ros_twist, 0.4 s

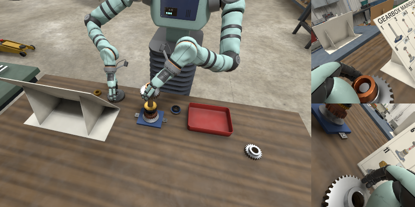R 438 -250 30, 0 0 -100, 97 26 0, 74, tips 12 -4 104, 18 82 106, 4 82 105. L 528 -19 195, -11 -41 -91, -97 26 0, 74, tips 12 3 105, 17 -83 105, 3 -83 106. Base. Camera 950 115 625, -63 -17 -76, -27 96 1

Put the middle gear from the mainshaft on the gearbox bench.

right_twist: {linear: {x: 0.000, y: 0.000, z: 0.004}, angular: {x: 0.00, y: 0.00, z: 0.00}}
right_gripper: {position: 0.074}
right_thumb: {thumb_x: 0.000, thumb_y: 0.000, thumb_z: 0.000}
right_index: {index_x: 0.000, index_y: 0.000, index_z: 0.000}
right_middle: {middle_x: 0.000, middle_y: 0.000, middle_z: 0.000}
left_twist: {linear: {x: 0.003, y: 0.004, z: 0.092}, angular: {x: 0.00, y: 0.00, z: 0.00}}
left_gripper: {position: 0.059}
left_thumb: {thumb_x: 0.000, thumb_y: 0.000, thumb_z: 0.000}
left_index: {index_x: 0.000, index_y: 0.000, index_z: 0.000}
left_middle: {middle_x: 0.000, middle_y: 0.000, middle_z: 0.000}
cmd_vel: {linear: {x: 0.000, y: 0.000}, angular: {z: 0.000}}
